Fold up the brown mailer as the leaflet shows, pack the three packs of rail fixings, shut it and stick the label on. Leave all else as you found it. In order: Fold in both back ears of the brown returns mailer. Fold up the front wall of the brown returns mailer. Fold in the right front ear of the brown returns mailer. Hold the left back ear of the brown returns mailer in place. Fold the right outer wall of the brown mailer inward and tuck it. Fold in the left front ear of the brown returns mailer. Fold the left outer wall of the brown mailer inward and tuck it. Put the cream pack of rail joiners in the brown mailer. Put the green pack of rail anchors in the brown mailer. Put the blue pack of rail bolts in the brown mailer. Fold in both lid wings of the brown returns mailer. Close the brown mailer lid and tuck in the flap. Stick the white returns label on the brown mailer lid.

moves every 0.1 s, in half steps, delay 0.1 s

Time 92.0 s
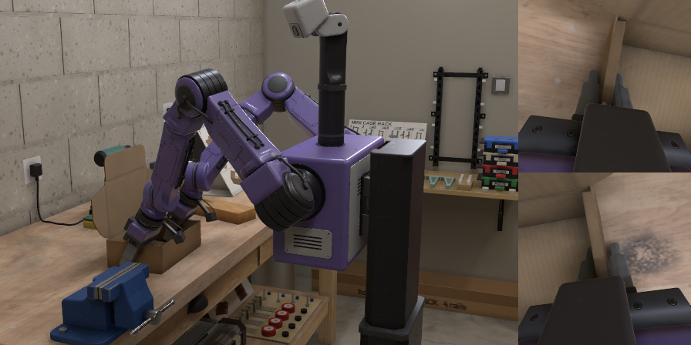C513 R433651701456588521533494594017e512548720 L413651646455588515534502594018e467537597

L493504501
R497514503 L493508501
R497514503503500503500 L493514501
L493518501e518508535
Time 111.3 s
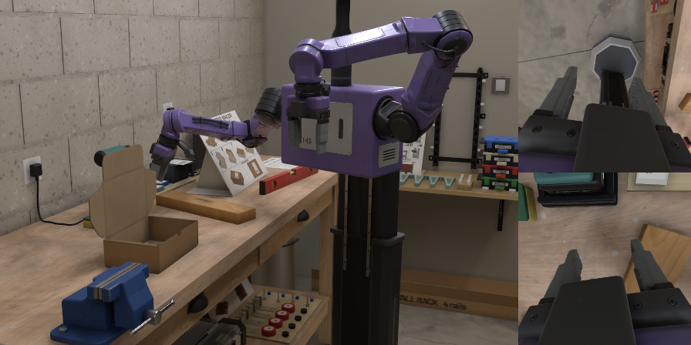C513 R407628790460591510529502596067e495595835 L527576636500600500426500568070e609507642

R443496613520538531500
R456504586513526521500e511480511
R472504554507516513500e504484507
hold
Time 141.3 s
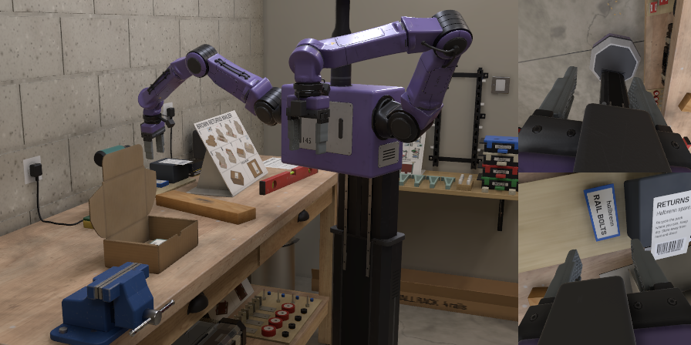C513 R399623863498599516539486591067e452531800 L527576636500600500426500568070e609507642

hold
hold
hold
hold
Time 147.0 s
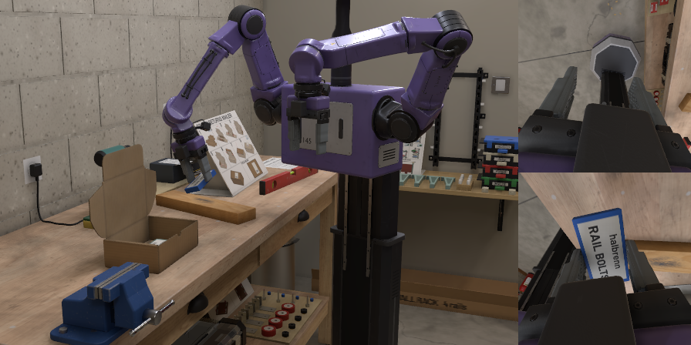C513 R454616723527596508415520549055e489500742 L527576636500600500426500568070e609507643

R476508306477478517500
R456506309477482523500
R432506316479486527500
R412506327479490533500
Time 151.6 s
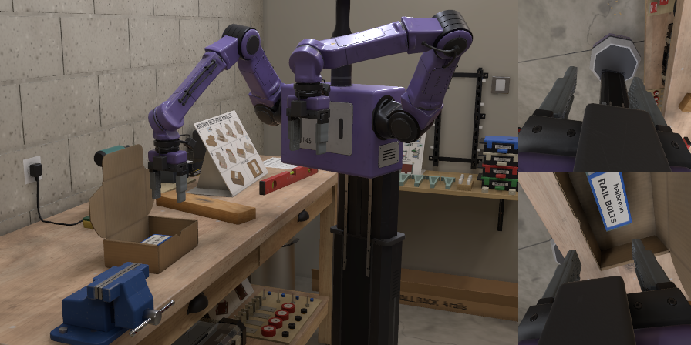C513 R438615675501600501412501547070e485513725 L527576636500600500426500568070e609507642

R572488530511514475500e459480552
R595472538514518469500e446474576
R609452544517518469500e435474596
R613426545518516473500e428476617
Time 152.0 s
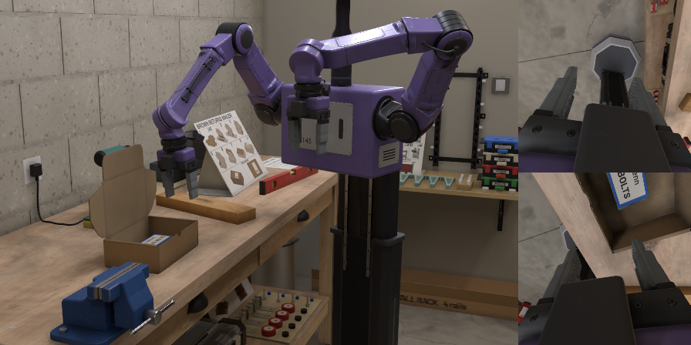C513 R450613680515599506417509554070e478509734 L527576635500600500426500568070e609507642

R606404547517512483500e425484632
R586384544511510497500e427494641
R561372541506510511500e432504644
R534368537496512524500e441514639
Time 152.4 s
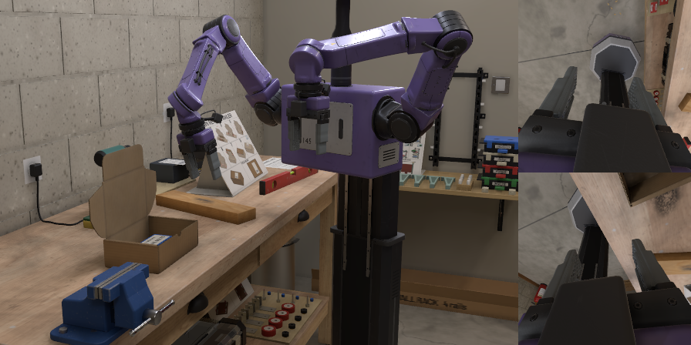C513 R464598687521597512421510560070e468507754 L527576635500600500426500568070e609507642

R511372531489514531500e451520626
R496384527483516534500e460524607
R489404520482514530500e472524585
R487432513486512523500e480520559
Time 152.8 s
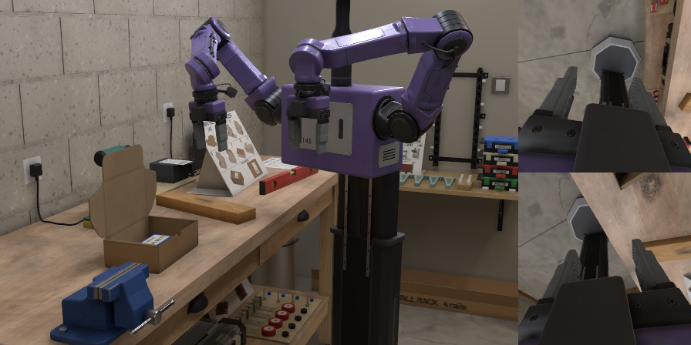C513 R465580691505600504424502565070e461510771 L527576636500600500426500568070e609507642

hold
R494482503
hold
hold
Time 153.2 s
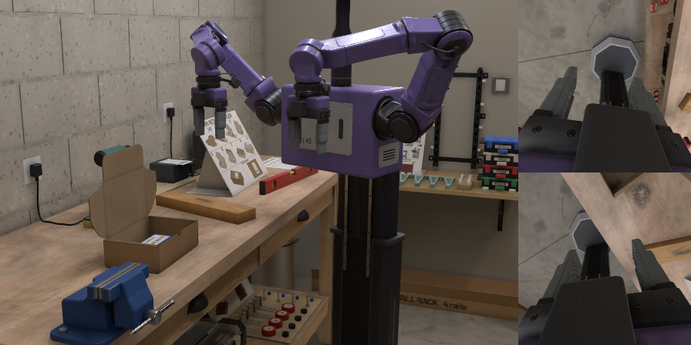C513 R464575692500600500426500568070e460511775 L527576636500600500426500568070e609507643

hold
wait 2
B501500501
B502500503
B503500505
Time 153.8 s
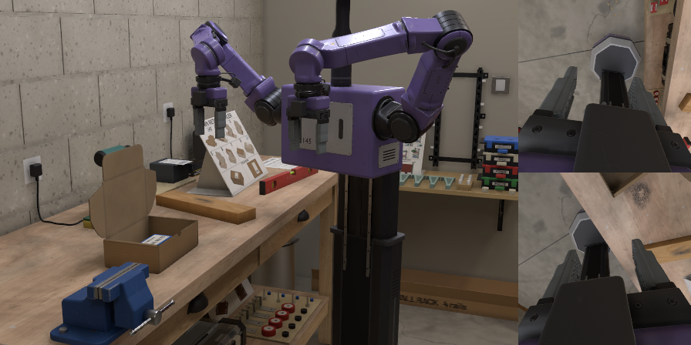C513 R464575692500600500426500567070e459511775 L527576636500600500426500568070e609507642

B504500507
B505500508
B506500510
B507500511
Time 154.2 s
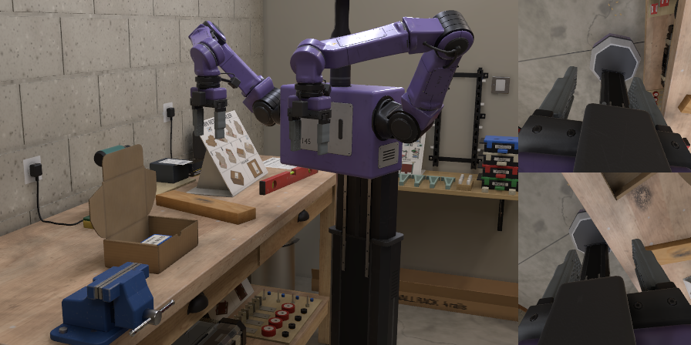C513 R464575689500600500425500566070e457511771 L528576633500600500425500566070e610507642

B508500512
B509500513
B509500514
B510500516
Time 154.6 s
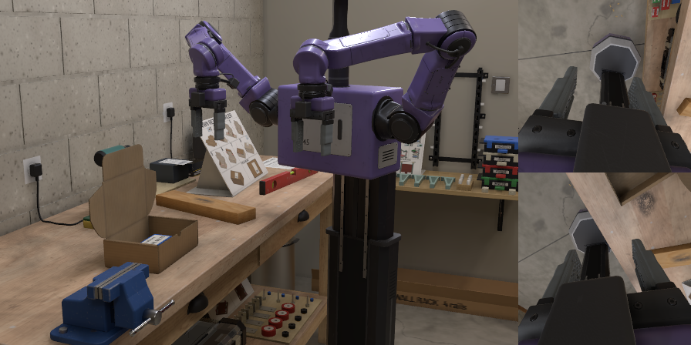C513 R464575684500600500423500564070e455511767 L529576630500600500423500564070e611507641

B511500516
B511500517
B511500517
B512500518
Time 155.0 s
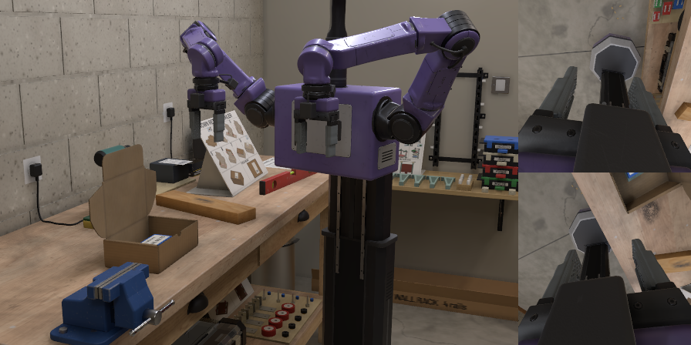C513 R464575675500600500420500560070e450511756 L532576625500600500420500560070e613507640

B512500519
B512500519
B511500518
B512500517
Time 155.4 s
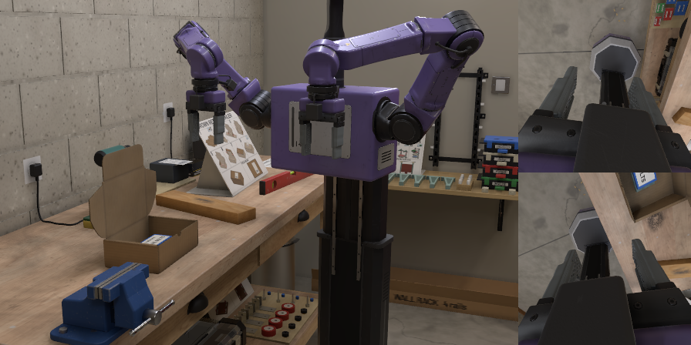C513 R464575667500600500417500556070e448511749 L534576621500600500417500556070e615507639

B511500517
B511500517
B510500516
B510500515
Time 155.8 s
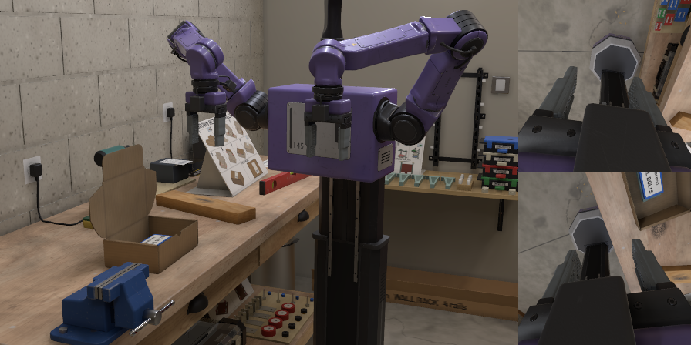C513 R465575658500600500414500552070e444511738 L537576615500600500415500552070e617507638

B509500514
B509500513
B508500512
B507500511
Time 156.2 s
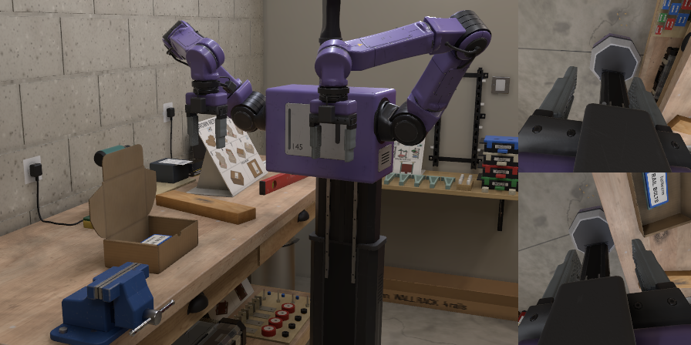C513 R465575652500600500413500549070e442511731 L540576612500600500413500549070e618507637

B505500509
B505500507
B504500505
B503500504
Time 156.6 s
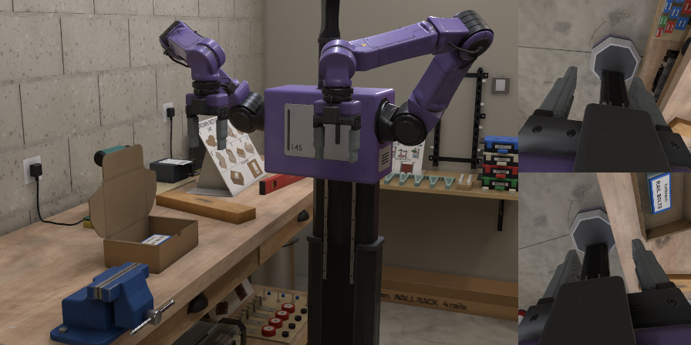C513 R466575648500600500411500546070e440511727 L541576609500600500412500547070e619507637

hold
hold
hold
hold
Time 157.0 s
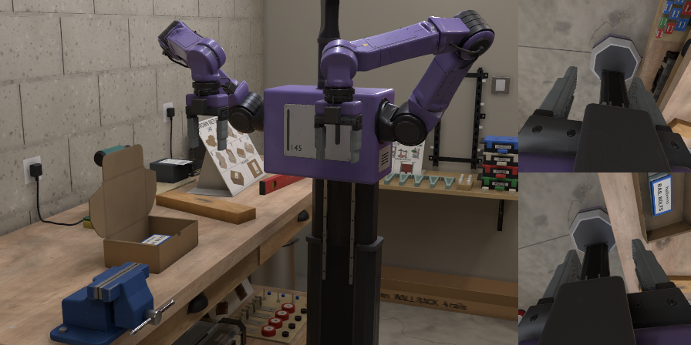C513 R466575647500600500411500546070e440511726 L542576609500600500411500546070e620507637

hold
hold
hold
hold
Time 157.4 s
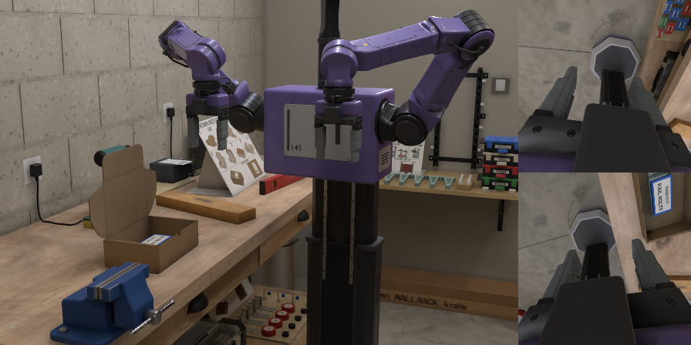C513 R466575647500600500411500546070e440511726 L542576609500600500411500546070e620507637

hold
hold
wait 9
B500500507
B500500521
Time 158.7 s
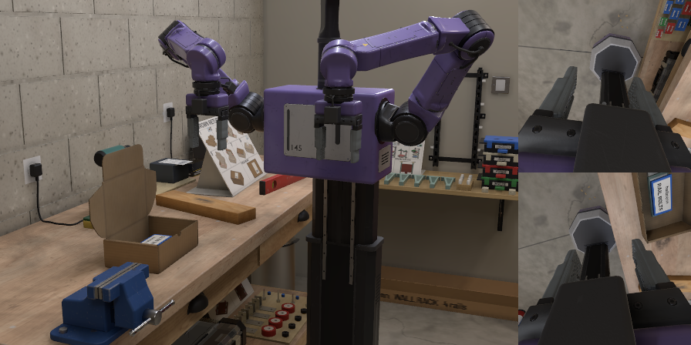C513 R466575647500600500411500546070e440511726 L542576609500600500411500546070e620507637

B500500539
R504500499 L504500499 B500500554
R506500497 B500500565
R506500497 L507500499 B500500573
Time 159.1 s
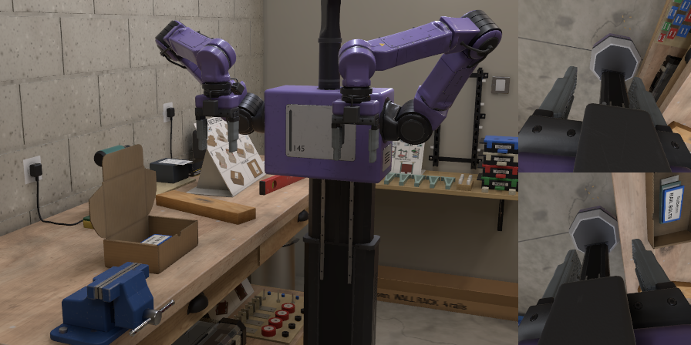C513 R475575638500600500407500536070e440511716 L554576608500600500407501536070e627507643

B500500577
B500500577
B500500572
B500500562
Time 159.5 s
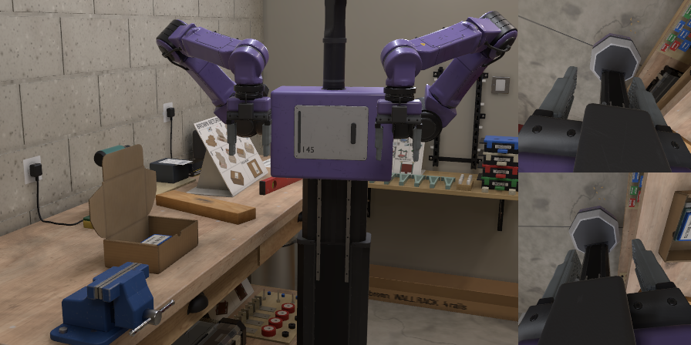C513 R497575622500600500401500513070e446511688 L581576612500600500401500513070e644507665

B500500549
L497500500 B500500534
R496500501 B500500517
L494500500 B505500505
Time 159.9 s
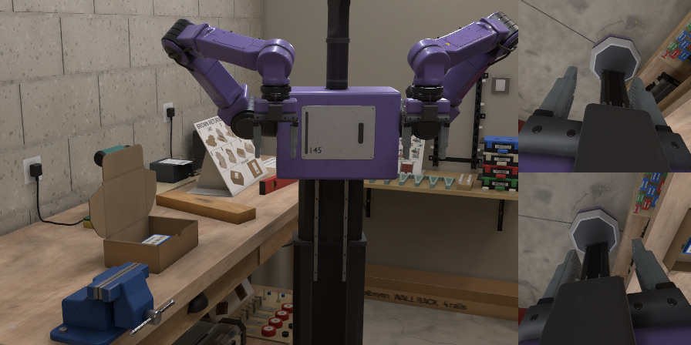C513 R508575617499600500400499503070e449511678 L592576615500600500400500503070e650507674

B514500499
R496500499 L494500497 B526500499
B537500499
B548500500
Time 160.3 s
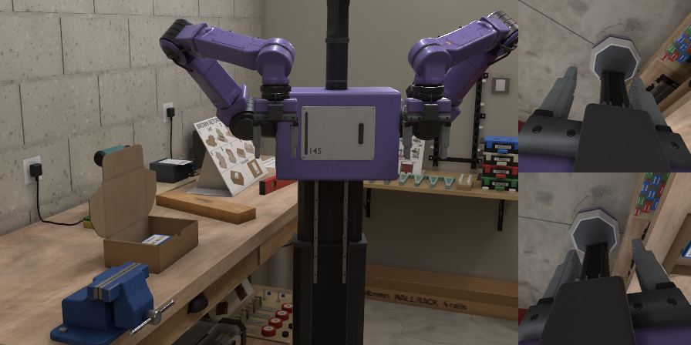C513 R507575609500600500400500503070e449511668 L591575608500600499400500503070e649507666

B557500500
B565500500
B569500500
B572500500
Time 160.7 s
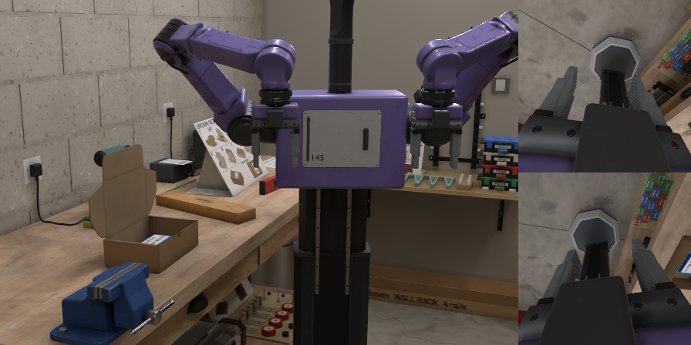C513 R506575584500600500400500503070e448511644 L590576582500600500400500503070e648507641

B573500500
B572500500
B567500500
B561500499
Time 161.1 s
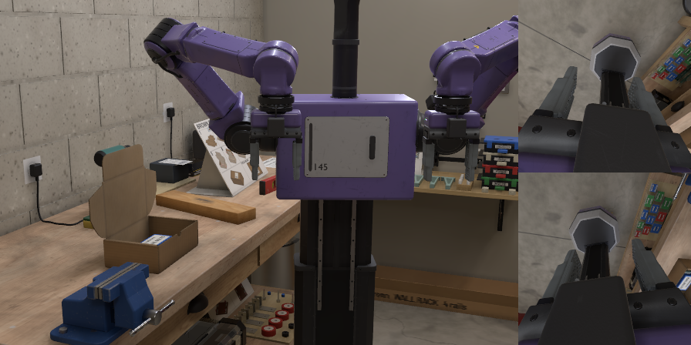C513 R506575555500600500400500503070e447511616 L590576553500600500400500503070e647507613

B554500501
B544500501
B532500500
B520500500
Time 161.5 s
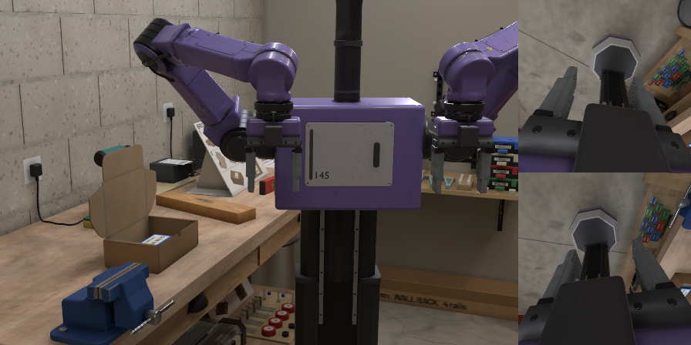C513 R504576536500600501400500503070e447511598 L589576535500600500400500503070e647507595

hold
B502500496
B499500490
B500500482
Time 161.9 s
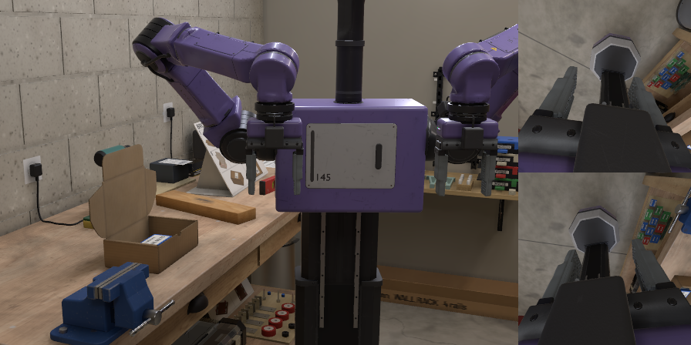C513 R504575535500600500400500503070e447511595 L589576533500600500400500503070e647507592

B499500475
B500500469
B500500462
R497500503 B500500456
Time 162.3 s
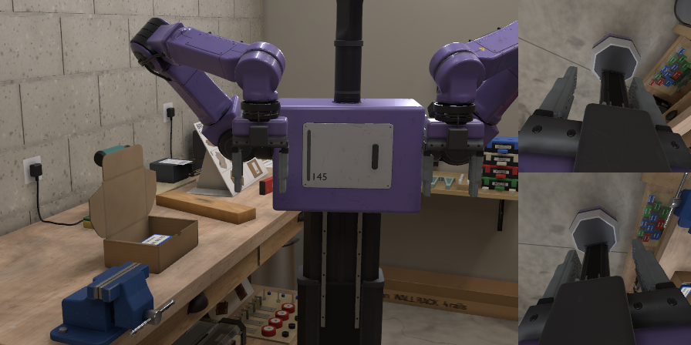C513 R496575539500600500401500512070e443511604 L579576530500600500401500512070e642507584

B500500450
B500500444
L497500500 B500500438
R499500499 B499500432
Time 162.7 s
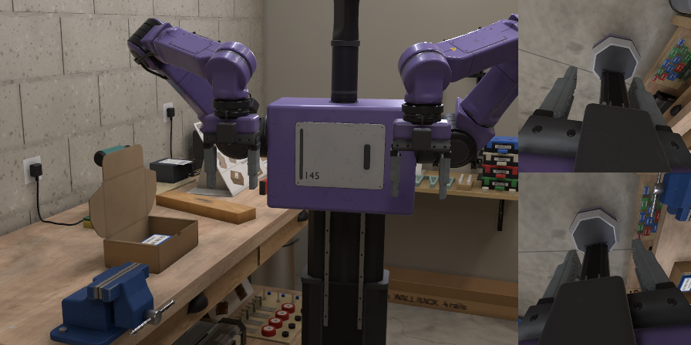C513 R483575547500600500403500524070e440511616 L565576528500600500403500524070e636507575

B500500428
B500501424
B500501420
B500501418
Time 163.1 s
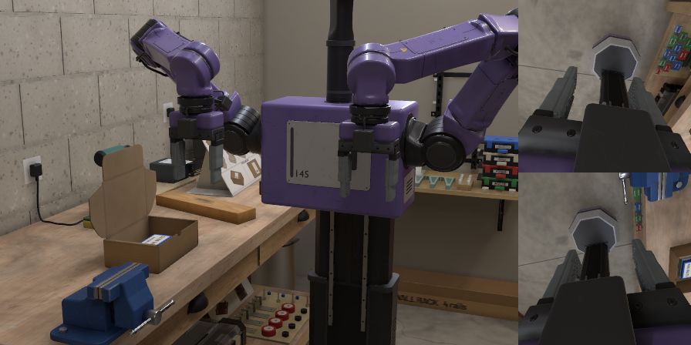C513 R466575563500600500410500543070e437511638 L542576527500600500410500544070e621507559

B501501415
R500500500 L499500499 B500501411
B500501409
B500501408
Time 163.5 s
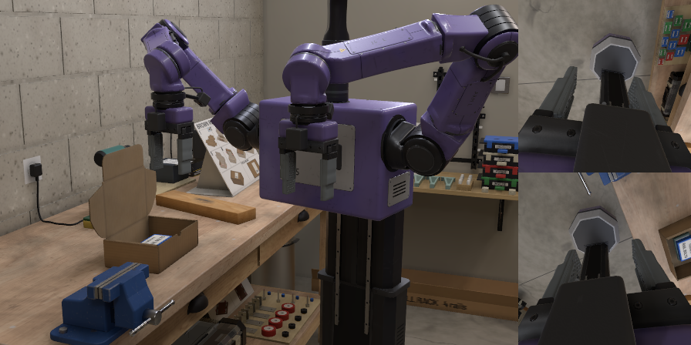C513 R448575588500600500425500566070e442511671 L512576533500600500425500566070e595507542

B500501407
B499501403
B499501405
B501501407
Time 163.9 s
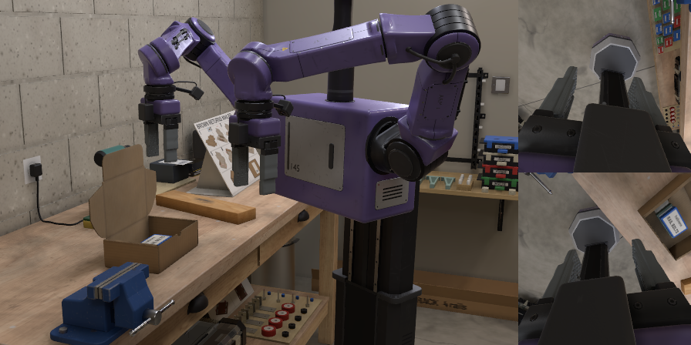C513 R441575614499600501444499583070e453513700 L488576544500600500444499583070e566506535

R484506516 B501501408
B501501410
B500501412
B500501416
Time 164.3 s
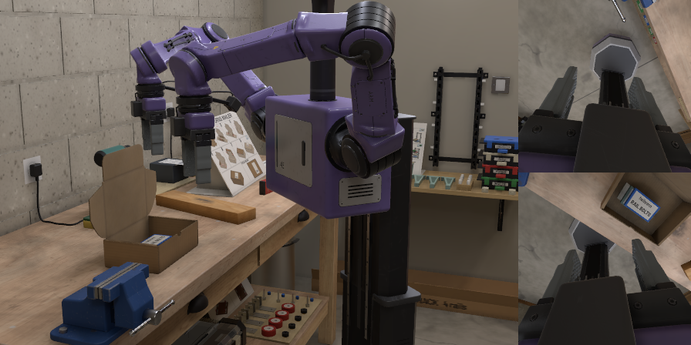C513 R436575646500600499466501594070e471511720 L465575567500600499466501594070e541507532

B500501418
B500501422
B501501427
L483502528 B502501431
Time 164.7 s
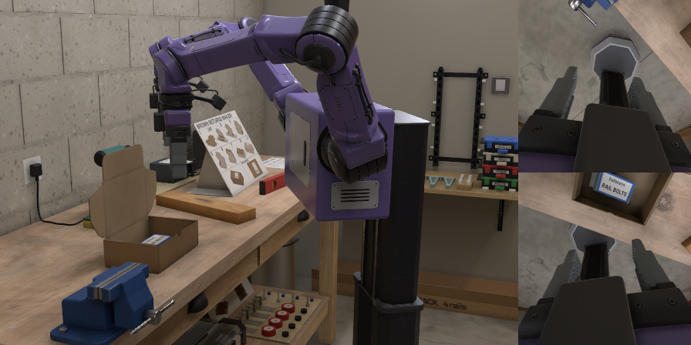C513 R439575665500600501487499599070e491513737 L451577582500600501487499599070e517506539

R507500524 B501501436
B501501442
B500501448
R500494460 B500501455
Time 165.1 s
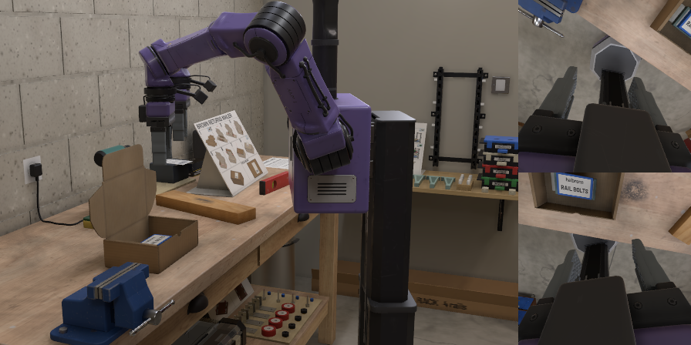C513 R446575689500600499502501600070e504512742 L445574604500600498503502600070e505507542

B501501461
L492504497 B501501467
B501501472
B500501478
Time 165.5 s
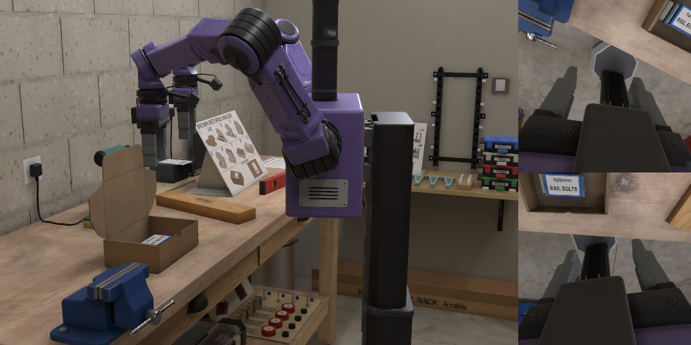C513 R450575693501600501513499599070e515511746 L439576609500600500513500599070e495507547

L508496503 B501501487
R500498486
hold
hold
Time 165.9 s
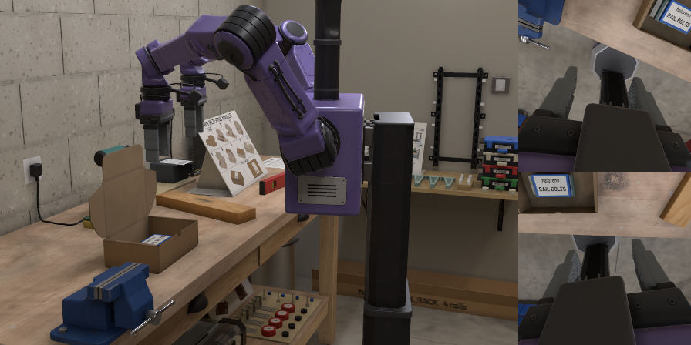C513 R452575697500600500516500599070e520511748 L440576614500600500516500599070e491507550

hold
R504500510
hold
hold
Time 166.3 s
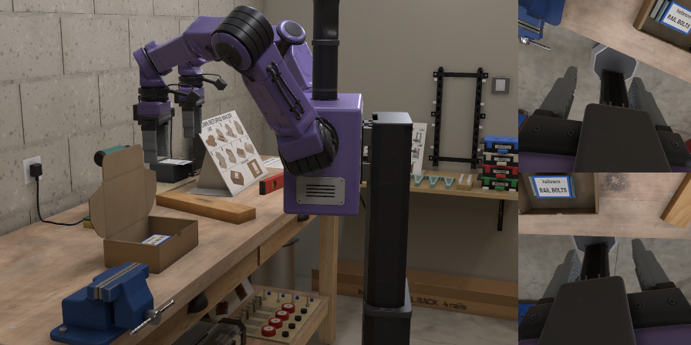C513 R452575699500600500516500599070e519511747 L440575615500600499516501599070e491507550

hold
hold
hold
hold
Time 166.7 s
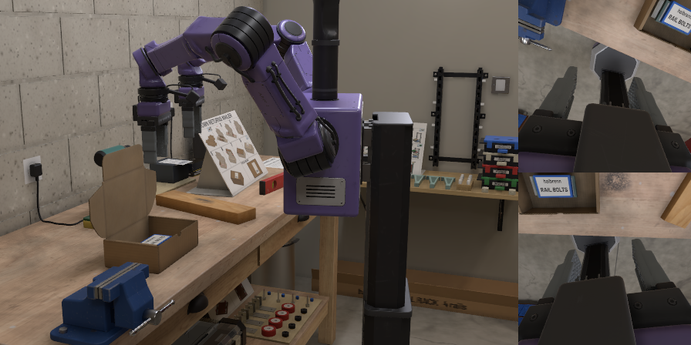C513 R452575698500600500516500599070e519511747 L439576614500600500516500599070e491507550

hold
hold
hold
R494518511496504504460 L494502514499512501485 B500500500
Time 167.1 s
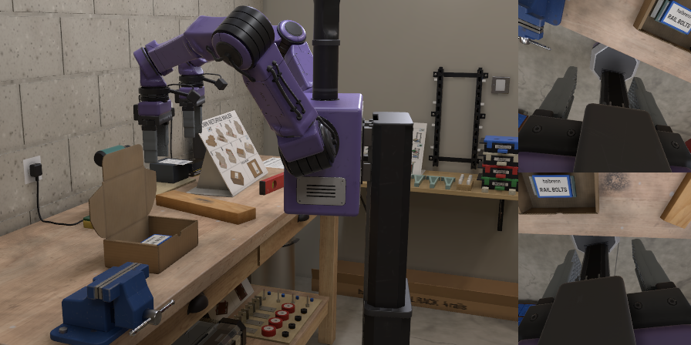C513 R452575698500600500516500599070e519511747 L440576614500600500516500599070e491507550

R492538528489508508460 L490502533497526506500
R484568552480514517460 L482504561494544511500
R477592571473518524470e538586592 L475506582492560514500
R466610585469522528500e544608600 L470508600490572518500
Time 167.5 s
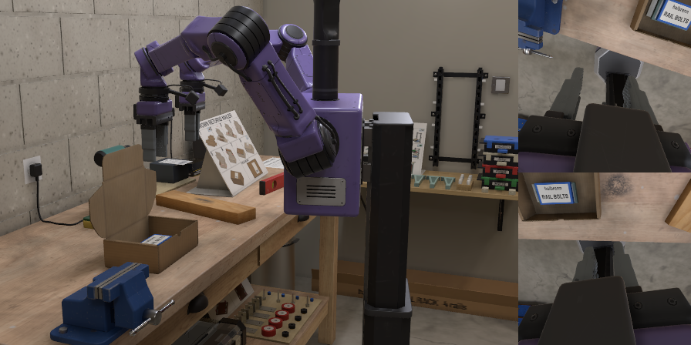C513 R451581702495600495520506598009e521514752 L438576619497600498529503596055e489507552

R456620589467522530500e544622595 L466510610489582520500
R449614585470520527500e534616576 L465510617489588523500
R445604575475518523500 L462510620489590523500
R451582561482514518500 L462510620489592523500e443526579
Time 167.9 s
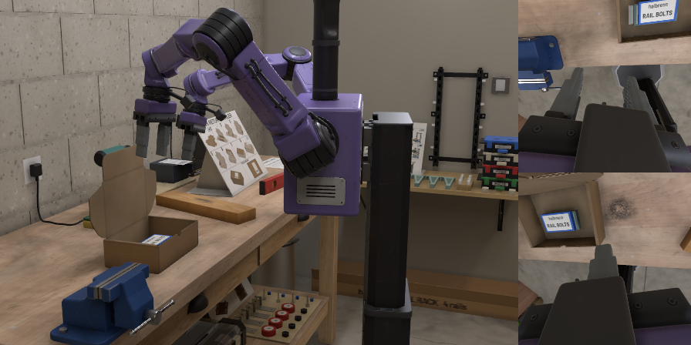C513 R443600716479595479529527592000e527534768 L432578637484599496568514572055e479508566

R459564547487510513500 L460510622489592523500e445532578
R473540530 L458508619489592523500e448538572
R486520517496504504500 L452504616489592523500e451542569
L438498605489590523500e452550559
